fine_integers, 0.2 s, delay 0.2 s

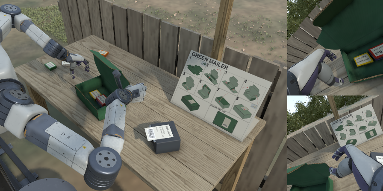R 572 -155 197, 31 79 -53, 93 -37 0, 32, tips 15 23 125, 23 70 125, 6 70 125, -10 40 66, -21 38 59. L 470 202 128, 3 1 -100, -99 -15 -3, 75, tips 15 -2 124, 24 -92 126, 6 -92 125, -10 -40 66, -21 -39 59. Base. Camera 28 -958 956, 46 61 -64, 80 -61 -1
57246,-15523,19705,-19464,-13235,-10757,3193,1503,2330,12471,2322,7014,12519,635,7032,12522,-993,4018,6627,-2129,3849,5903,46993,20222,12790,-23643,20309,-296,7507,1462,-179,12439,2360,-9190,12570,644,-9181,12545,-989,-4019,6625,-2095,-3862,5921,0,0,0

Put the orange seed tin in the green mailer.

57264,-15530,19688,-19473,-13235,-10750,3193,1496,2346,12469,2323,6996,12515,635,7096,12513,-997,4024,6665,-2097,3854,5908,50008,29874,12797,-24183,19435,-369,7497,1467,-171,12438,2357,-9210,12568,640,-9202,12547,-992,-4019,6640,-2064,-3866,5923,-4,4,1
